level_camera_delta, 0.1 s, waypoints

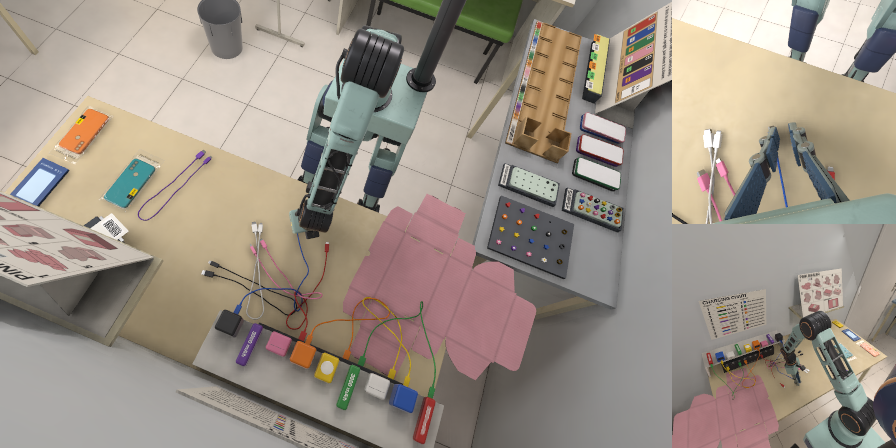R 7 1068 439, -10 94 33, 96 1 27, 19. Base. Camera 1105, 9 92 38, 100 -10 0

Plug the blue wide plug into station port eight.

R485501497 B500500500
